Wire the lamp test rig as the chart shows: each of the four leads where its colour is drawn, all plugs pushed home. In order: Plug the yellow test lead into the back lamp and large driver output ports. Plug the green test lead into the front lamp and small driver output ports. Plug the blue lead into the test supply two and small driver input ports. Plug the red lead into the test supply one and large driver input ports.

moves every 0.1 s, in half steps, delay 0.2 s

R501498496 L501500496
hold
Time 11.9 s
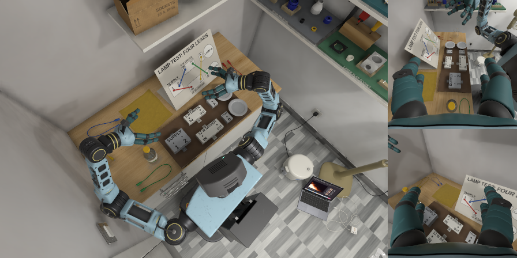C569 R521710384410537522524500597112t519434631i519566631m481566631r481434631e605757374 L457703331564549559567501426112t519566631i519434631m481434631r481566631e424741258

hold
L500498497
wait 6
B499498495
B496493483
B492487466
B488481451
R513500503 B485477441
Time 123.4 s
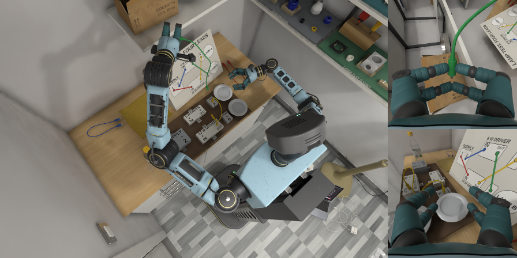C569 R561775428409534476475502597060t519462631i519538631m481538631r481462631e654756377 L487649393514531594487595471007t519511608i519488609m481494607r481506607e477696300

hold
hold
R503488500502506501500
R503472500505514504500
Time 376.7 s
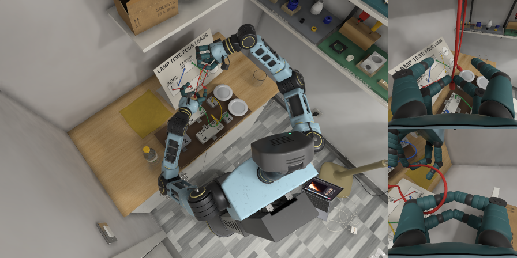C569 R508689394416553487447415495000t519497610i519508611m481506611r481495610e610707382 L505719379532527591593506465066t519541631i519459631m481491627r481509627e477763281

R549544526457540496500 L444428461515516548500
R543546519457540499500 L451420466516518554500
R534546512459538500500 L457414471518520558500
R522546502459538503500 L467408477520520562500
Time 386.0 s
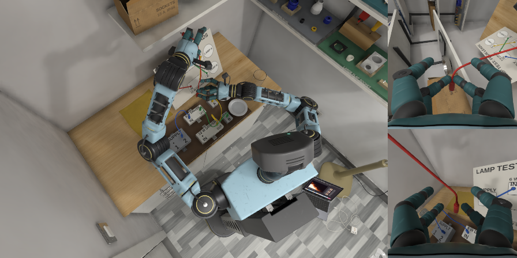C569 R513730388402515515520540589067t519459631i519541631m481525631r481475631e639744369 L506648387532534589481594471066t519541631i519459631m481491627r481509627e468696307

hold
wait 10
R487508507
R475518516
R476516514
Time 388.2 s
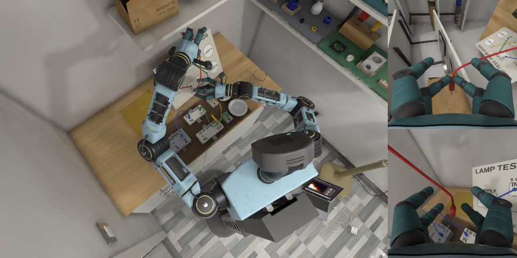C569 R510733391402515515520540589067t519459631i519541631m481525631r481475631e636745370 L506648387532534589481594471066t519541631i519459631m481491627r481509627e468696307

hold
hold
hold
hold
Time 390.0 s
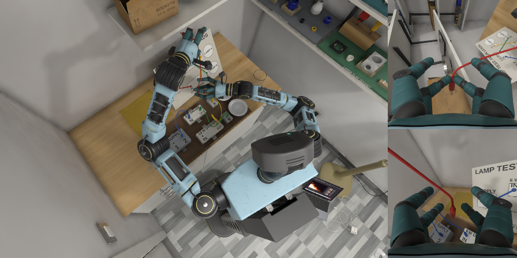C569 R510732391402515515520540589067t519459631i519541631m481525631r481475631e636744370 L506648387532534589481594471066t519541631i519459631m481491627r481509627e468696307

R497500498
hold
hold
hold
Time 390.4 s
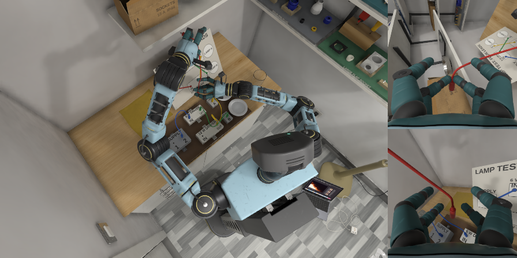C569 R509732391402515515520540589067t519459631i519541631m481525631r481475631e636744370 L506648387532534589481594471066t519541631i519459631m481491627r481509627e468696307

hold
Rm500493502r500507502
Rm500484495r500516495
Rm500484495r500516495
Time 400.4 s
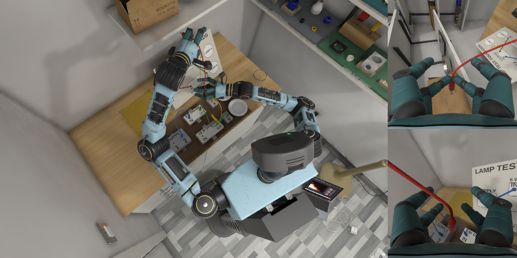C569 R510733391402515515520540589067t519459631i519541631m481525631r481474631e636744370 L506648387532534589481594471066t519541631i519459631m481491627r481509627e468696307

hold
hold
hold
hold
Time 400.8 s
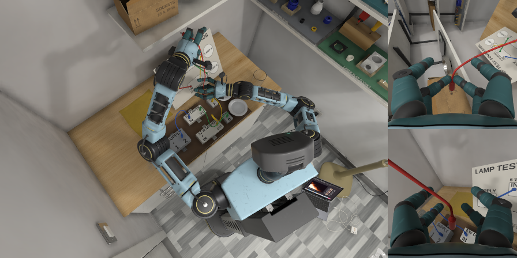C569 R510733391402515515520540589067t519459631i519541631m481525631r481474631e636744370 L506648387532534589481594471066t519541631i519459631m481491627r481509627e468696307

hold
hold
hold
hold
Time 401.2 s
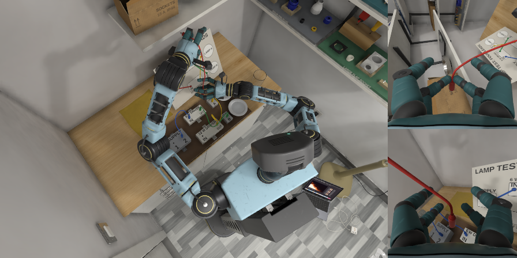C569 R510733391402515515520540589067t519459631i519541631m481525631r481474631e636744370 L506648387532534589481594471066t519541631i519459631m481491627r481509627e468696307

hold
hold
hold
hold
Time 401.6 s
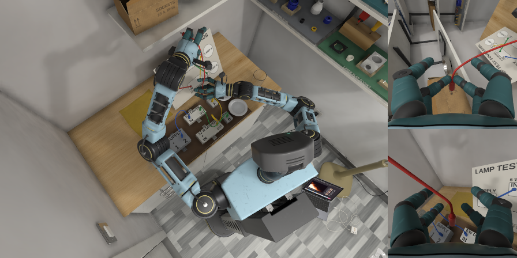C569 R510733391402515515520540589067t519459631i519541631m481525631r481474631e636744370 L506648387532534589481594471066t519541631i519459631m481491627r481509627e468696307

hold
hold
hold
hold
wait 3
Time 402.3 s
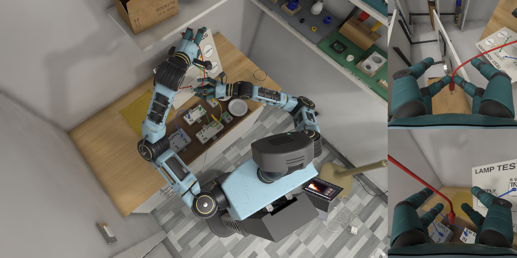C569 R510733391402515515520540589067t519459631i519541631m481525631r481474631e636744370 L506648387532534589481594471066t519541631i519459631m481491627r481509627e468696307

hold
hold
hold
hold
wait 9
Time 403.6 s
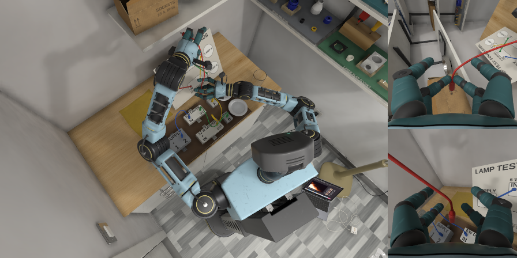C569 R510733391402515515520540589067t519459631i519541631m481525631r481474631e636744370 L506648387532534589481594471066t519541631i519459631m481491627r481509627e468696307

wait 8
R515494494
R526490493
R526492493
hold
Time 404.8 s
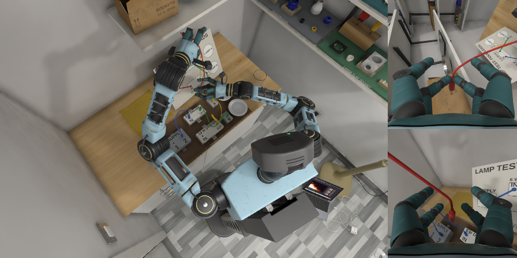C569 R510732391402515515520540589067t519459631i519541631m481525631r481474631e637744370 L505648387532534589481594471066t519541631i519459631m481491627r481509627e468696307

hold
hold
hold
hold
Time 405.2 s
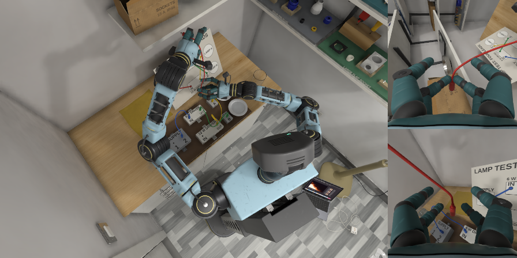C569 R514731390402515515520540589067t519459631i519541631m481525631r481474631e640743369 L506648387532534589481594471066t519541631i519459631m481491627r481509627e468696307

R497498498
R494498498
hold
hold
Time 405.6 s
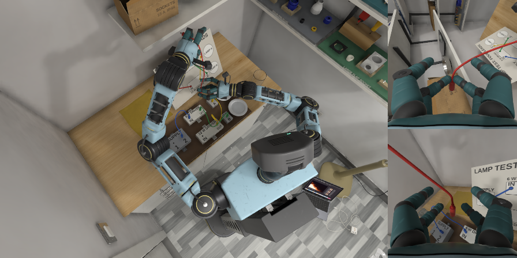C569 R513732391402515515520540589067t519459631i519541631m481525631r481474631e640743369 L506648387532534589481594471066t519541631i519459631m481491627r481509627e468696307

hold
R500498497
hold
Rm500491500r500508500
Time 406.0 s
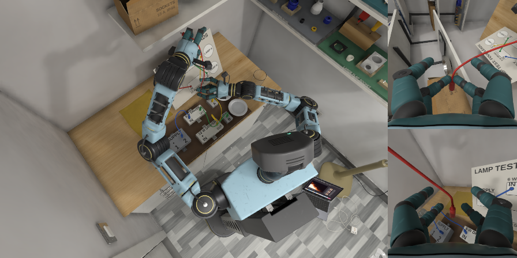C569 R513732391402515515520540589067t519459631i519541631m481525631r481474631e639743369 L506648387532534589481594471066t519541631i519459631m481491627r481509627e468696307

Rm500486497r500514498
Rm500484495r500516495
Rm500484494r500516494
Rm500485493r500515493
Rm500486492r500515492
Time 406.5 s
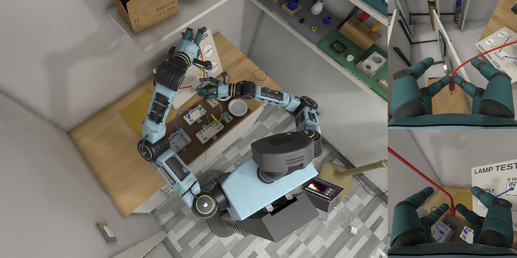C569 R513732391402515515520540589067t519459631i519541631m481512628r481487629e639743369 L506648387532534589481594471066t519541631i519459631m481491627r481509627e468696307

Rm500486492r500514492
Rr500514492
hold
hold
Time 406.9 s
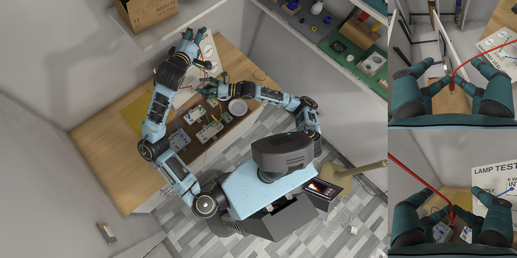C569 R513731391402515515520540589067t519459631i519541631m481505625r481494625e639743369 L506648387532534589481594471066t519541631i519459631m481491627r481509627e468696307

hold
hold
Rm500511505r500487505
Rm500516505r500484505
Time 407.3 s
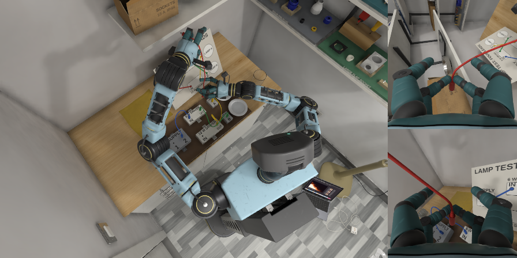C569 R513732391402515515520540589067t519459631i519541631m481505625r481494625e639743369 L506648387532534589481594471066t519541631i519459631m481491627r481509627e468696307

Rm500516505r500484505
Rm500514503r500487502
hold
hold
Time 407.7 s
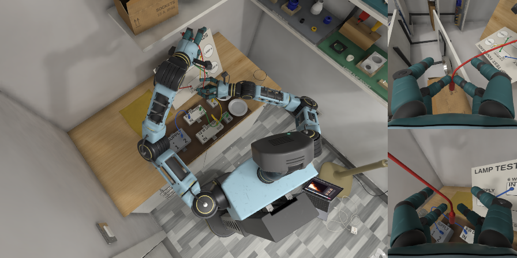C569 R513732391402515515520540589067t519459631i519541631m481519630r481480630e639743369 L506648387532534589481594471066t519541631i519459631m481491627r481509627e468696307

hold
hold
hold
hold
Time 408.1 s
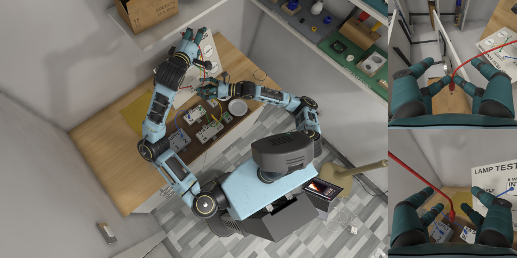C569 R513732391402515515520540589067t519459631i519541631m481525631r481475631e639743369 L506648387532534589481594471066t519541631i519459631m481491627r481509627e468696307

hold
hold
hold
hold
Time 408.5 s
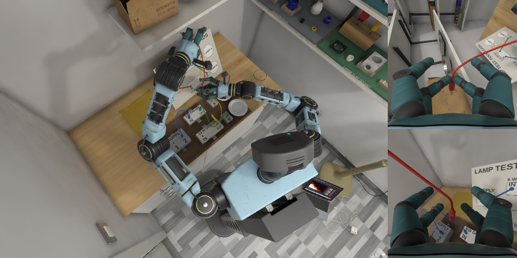C569 R513732391402515515520540589067t519459631i519541631m481525631r481474631e639743369 L506648387532534589481594471066t519541631i519459631m481491627r481509627e468696307

hold
hold
hold
hold
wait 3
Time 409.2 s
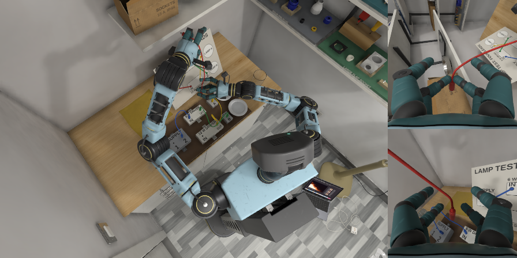C569 R513732391402515515520540589067t519459631i519541631m481525631r481474631e639743369 L506648387532534589481594471066t519541631i519459631m481491627r481509627e468696307

hold
hold
hold
hold
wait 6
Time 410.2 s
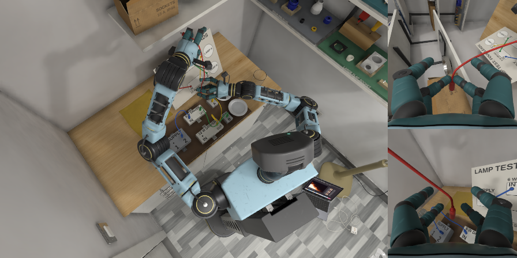C569 R513732391402515515520540589067t519459631i519541631m481525631r481474631e639743369 L506648387532534589481594471066t519541631i519459631m481491627r481509627e468696307

hold
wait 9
R504500495
R507500495
R507500495
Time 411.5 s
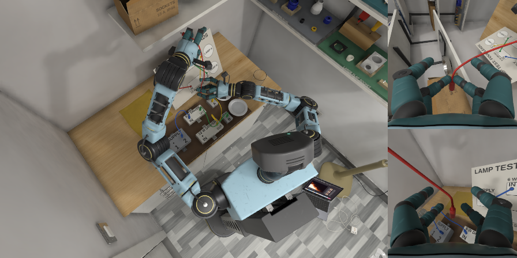C569 R513732391402515515520540589067t519459631i519541631m481525631r481474631e639743369 L506648387532534589481594471066t519541631i519459631m481491627r481509627e468696307

hold
R502498497
hold
hold
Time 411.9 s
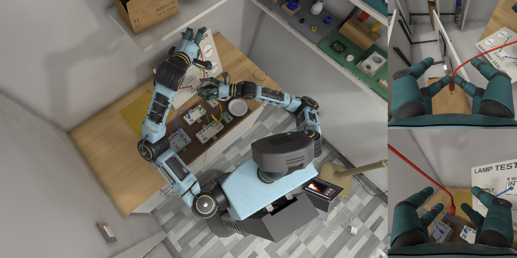C569 R514732390402515515520540589067t519459631i519541631m481525631r481474631e640743369 L506648387532534589481594471066t519541631i519459631m481491627r481509627e468696307

R498498496
R497498498
hold
hold
hold
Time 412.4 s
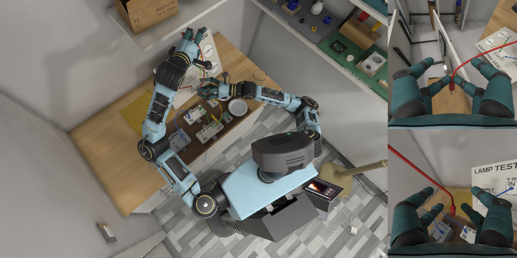C569 R513731391402515515520540589067t519459631i519541631m481525631r481474631e640743369 L506648387532534589481594471066t519541631i519459631m481491627r481509627e468696307

R498500496
R495500496
hold
hold
hold
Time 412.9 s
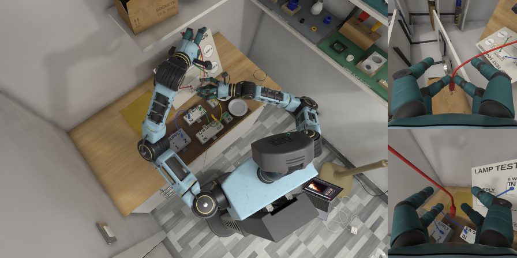C569 R513732390402515515520540589067t519459631i519541631m481525631r481474631e639744369 L506648387532534589481594471066t519541631i519459631m481491627r481509627e468696307

Rm500492500r500509500
Rm500486497r500514497
Rm500484495r500516495
Rm500484494r500516494
Rm500485493r500515493
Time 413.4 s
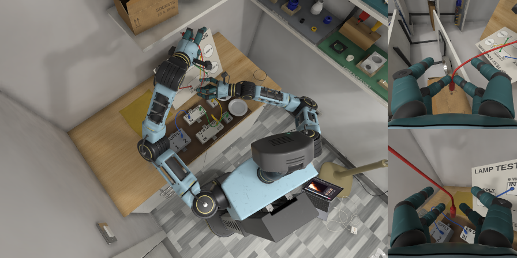C569 R513732390402515515520540589067t519459631i519541631m481519631r481481630e639744369 L506648387532534589481594471066t519541631i519459631m481491627r481509627e468696307

Rm500485493r500515493
Rm500486492r500514492
Rm500486492r500514492
Rr500513493
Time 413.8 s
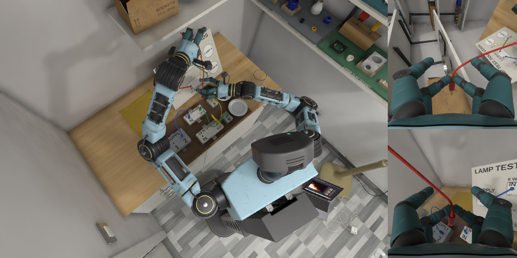C569 R513732391402515515520540589067t519459631i519541631m481506626r481494625e639744369 L506648387532534589481594471066t519541631i519459631m481491627r481509627e468696307

hold
hold
hold
hold
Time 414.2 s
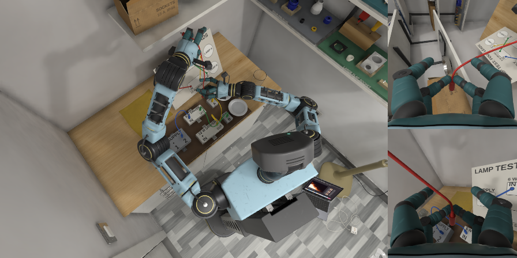C569 R513732391402515515520540589067t519459631i519541631m481505625r481494625e639744369 L506648387532534589481594471066t519541631i519459631m481491627r481509627e468696307

hold
Rm500515505r500486505
Rm500516505r500484505
Rm500516505r500484505
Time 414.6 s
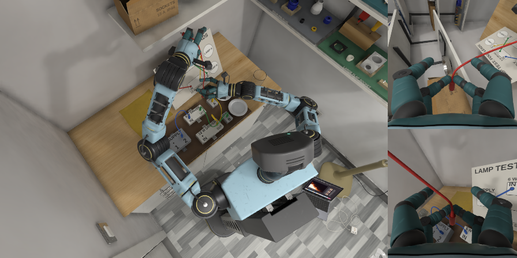C569 R513732391402515515520540589067t519459631i519541631m481505625r481494625e639744369 L506648387532534589481594471066t519541631i519459631m481491627r481509627e468696307

Rm500513503r500487503
hold
hold
Rm500502500
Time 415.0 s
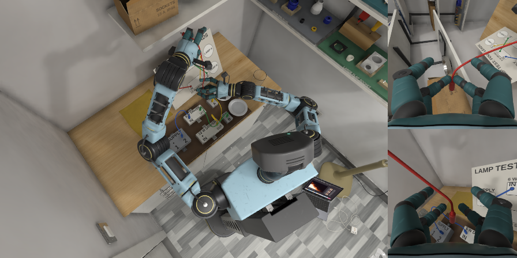C569 R513732391402515515520540589067t519459631i519541631m481521631r481479630e639744369 L506648387532534589481594471066t519541631i519459631m481491627r481509627e468696307

hold
hold
hold
hold
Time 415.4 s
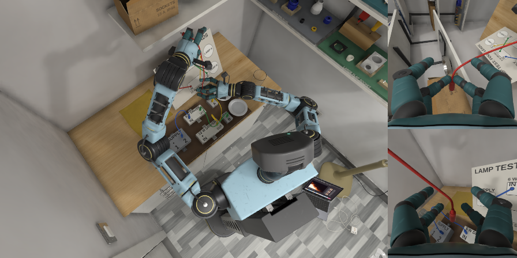C569 R513732391402515515520540589067t519459631i519541631m481525631r481475631e639744369 L506648387532534589481594471066t519541631i519459631m481491627r481509627e468696307

hold
hold
hold
hold
